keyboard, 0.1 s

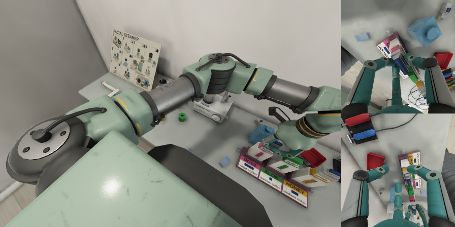R 582 402 69, 0 100 1, -98 0 -21, 47, tips 0 -31 147, 27 16 147, -28 16 147. L 375 444 174, 5 100 7, 58 -9 81, 17, tips 0 23 147, 8 -11 142, -7 -11 142. Base. Camera 602, 0 81 59, 100 0 0

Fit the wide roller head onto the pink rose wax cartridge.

L> x15
